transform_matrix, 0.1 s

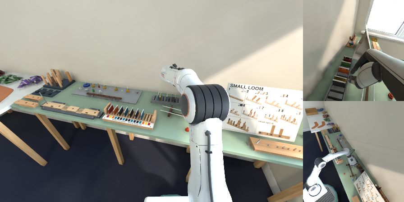R 741 -129 116, 38 -19 -91, -33 -94 6, 0, tips 21 52 176, 23 81 178, 9 62 105, -14 57 94, -30 55 84. Camera 28 155 643, 78 -1 -62, -1 -100 0
matrix: 0.866 -0.326 0.379 0.741 -0.274 -0.944 -0.185 -0.129 0.418 0.057 -0.907 0.116; gripper: 0.000; thumb: 0.021 0.052 0.176; index: 0.023 0.081 0.178; middle: 0.009 0.062 0.105; ring: -0.014 0.057 0.094; little: -0.030 0.055 0.084

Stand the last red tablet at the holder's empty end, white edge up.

matrix: 0.873 -0.322 0.368 0.759 -0.271 -0.945 -0.184 -0.179 0.407 0.061 -0.911 0.117; index: 0.022 0.081 0.178; little: -0.031 0.056 0.084
